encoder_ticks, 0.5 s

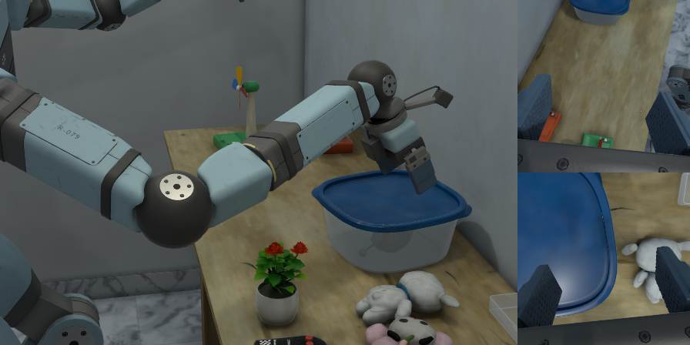R joints 64 34 -54 79 -126 82 20, 778 -295 192, 41 6 -91, 22 -97 4, 94. L joints 68 49 -42 92 108 -80 140, 655 285 397, 18 -76 -62, -98 -20 -4, 94. Torso joints 266. Camera 289 -1543 725, 18 91 -37, 98 -19 0
2777,2440,1432,2946,611,2984,2280,94,2819,2602,1568,3098,3273,1140,3639,94,266

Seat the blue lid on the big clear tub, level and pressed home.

2760,2524,1433,3151,605,3076,2380,94,2820,2601,1568,3098,3273,1140,3639,94,266
